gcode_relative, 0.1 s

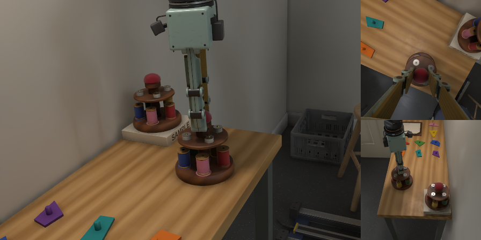R 765 -575 140, 0 0 -100, -95 -31 0, 45. Camera 1490 -179 487, -78 -48 -39, -49 87 -9

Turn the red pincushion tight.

G91 G1 X0.0 Y0.0 Z0.0 A0.0 B0.0 C-8.9 S35.1
